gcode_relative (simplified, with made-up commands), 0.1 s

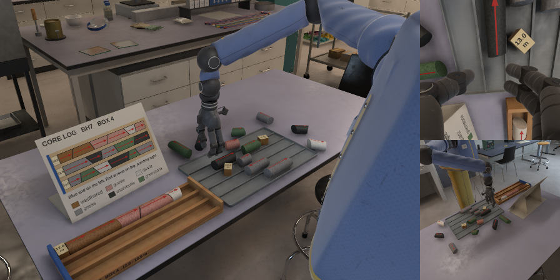R 696 -396 110, 2 0 -100, -87 49 -2, 47, tips 0 -36 176, 15 34 178, -15 34 178. Base. Camera 102 650 857, 42 -75 -51, -87 -49 0

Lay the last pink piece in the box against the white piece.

G91 G1 X-0.5 Y-26.8 Z-0.6 A-0.2 B-0.2 C-1.5 S47.4
